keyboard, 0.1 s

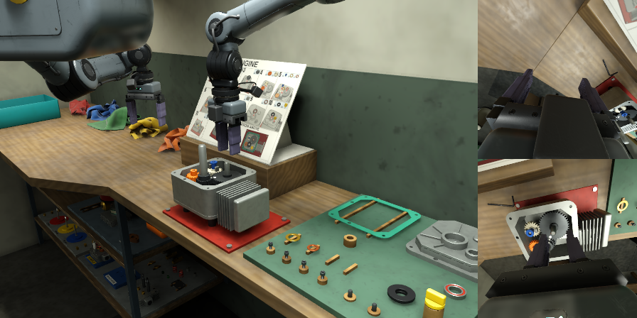R -38 332 1001, 0 100 0, 65 0 -76, 36. L -303 327 1287, 0 100 0, 94 0 -35, 94. Base. Camera 521, -1 34 94, 100 4 0

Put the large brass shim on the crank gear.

R> d17 f3 s21 z10
